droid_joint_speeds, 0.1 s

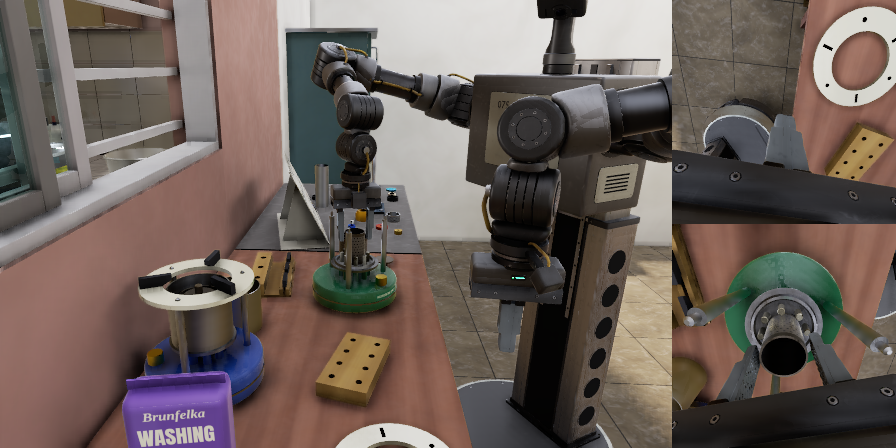R joints 109 22 -117 117 -65 7 108, 459 -164 158, 0 0 -100, -96 26 0, 56. L joints 112 48 -120 106 -73 11 20, 499 371 181, -1 0 -100, 81 -59 0, 0. Torso joints 661. Base. Camera 956 796 542, -40 -86 -31, -91 42 0

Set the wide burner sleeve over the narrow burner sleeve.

[0.11, 0.01, 0.06, 0.00, -0.05, 0.13, 0.01, 0.44, 0.00, 0.00, 0.00, -0.01, 0.00, 0.00, -0.01, 1.00, 0.000, 0.000, 0.000, 0.00]
